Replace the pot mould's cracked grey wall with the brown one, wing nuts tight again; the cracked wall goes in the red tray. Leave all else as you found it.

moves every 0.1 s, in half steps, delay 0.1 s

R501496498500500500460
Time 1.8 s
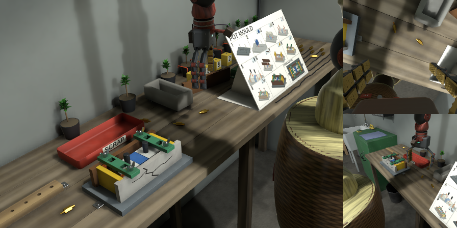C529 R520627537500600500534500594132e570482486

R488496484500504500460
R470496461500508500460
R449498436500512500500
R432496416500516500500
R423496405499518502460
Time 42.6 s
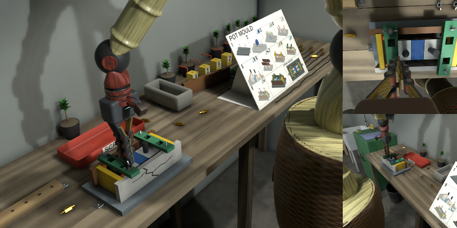C529 R458643457500600500566500575000e533499455

R485496449
R507496445
R528496452
R544494466
R548492481500500500526
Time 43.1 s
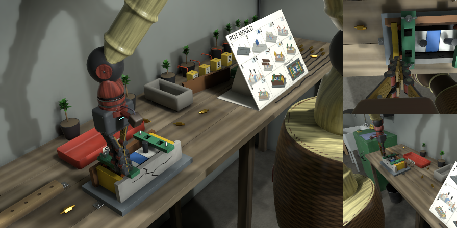C529 R461643446500600501566500575000e535498449

R532478498
R509466511
R493470529498500499500
R492486539
R495496530
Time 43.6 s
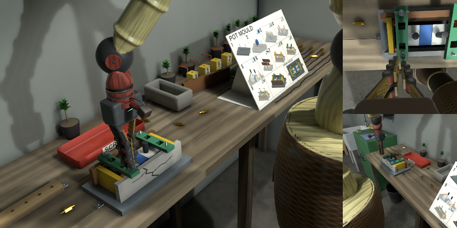C529 R463638449500600500566500575012e538495451

R500498513
hold
hold
hold
R501496503
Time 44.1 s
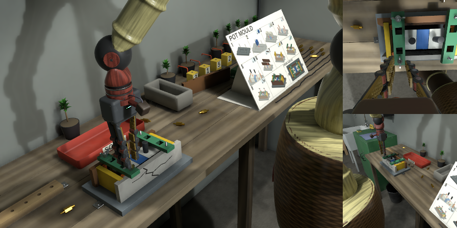C529 R463638451500600500566500575026e538495452

R501502503
R501512503
R504520501
R501520503
R501514503
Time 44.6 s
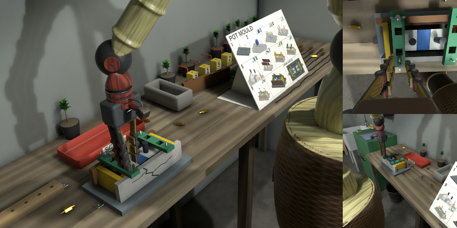C529 R463642451500600500566500575026e536497452

R504506501
hold
hold
R502496501499500502474
hold
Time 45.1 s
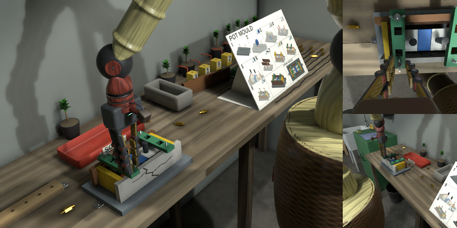C529 R463643451500600500566500575026e536497452

R501496503500500500500
hold
hold
hold
hold
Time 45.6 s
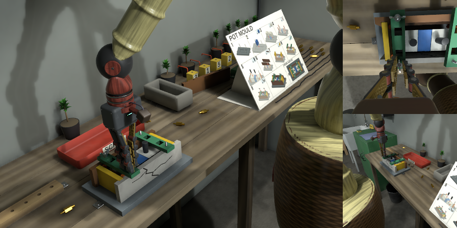C529 R463643451500600500566500575012e536497452

hold
hold
hold
R504494501
R504486501
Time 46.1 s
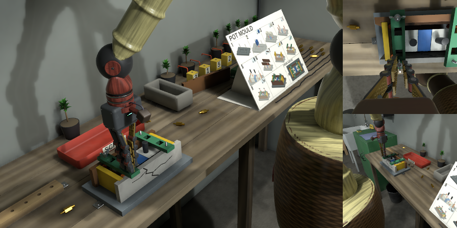C529 R463643451500600500566500575011e536497452

R502484501
hold
hold
hold
R500474508
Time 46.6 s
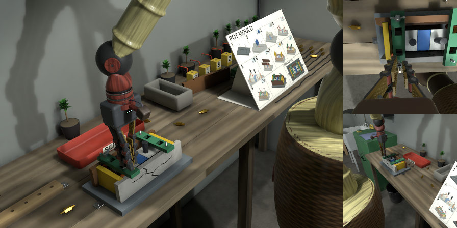C529 R463641451500600500566500575011e536497452

R496456520
R483458553
R473480586
R461494605
R460498609
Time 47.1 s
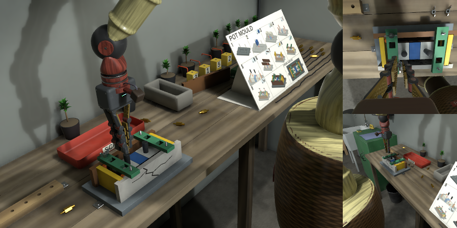C529 R456635469500600499566501575011e536496460

R460496607
R463496606
R465504604
R467520599
R476554570
